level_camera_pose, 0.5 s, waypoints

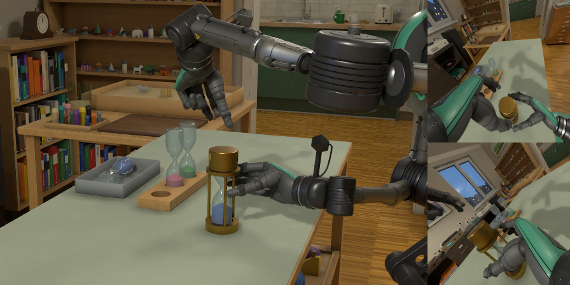R 40 377 1183, -99 16 -3, -4 -9 100, 96, tips 15 -9 124, 21 105 124, 4 102 126, -13 103 121, -28 102 103. L 15 241 1165, 37 92 11, 31 -1 -95, 76, tips 15 -1 124, 24 -92 126, 6 -92 125, -10 -41 66, -21 -39 59. Base. Camera 477, 0 24 97, 100 -1 0
R510594546401516497496491600096t500500500i500500500m500500500r500500500l500500500 L504560541537592511531499405076t500500500i500500500m500500500r500500500l500500500 B500500500

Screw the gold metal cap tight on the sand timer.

R525585546401516497496491600096i500497501l500500501 L507556539536593513537498407076t500500501l500501501
